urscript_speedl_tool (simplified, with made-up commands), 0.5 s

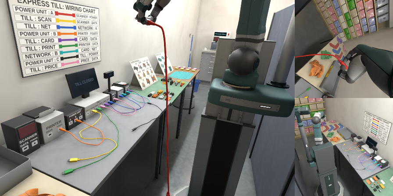R -13 -7 431, -42 90 10, -41 -9 -91, 0, tips 18 35 106, 19 55 108, 7 46 62. Base. Camera 1343, 2 36 93, 100 -5 0

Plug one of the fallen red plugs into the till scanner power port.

speedl(in_tool([0.000, 0.000, 0.000, 0.00, 0.00, 0.00]), a=5)
rq_move(255)
set_thumb([0.000, 0.000, 0.000])
set_index([0.000, 0.000, 0.000])
set_middle([0.000, 0.000, 0.000])
set_base([0.024, 0.000, -0.002])
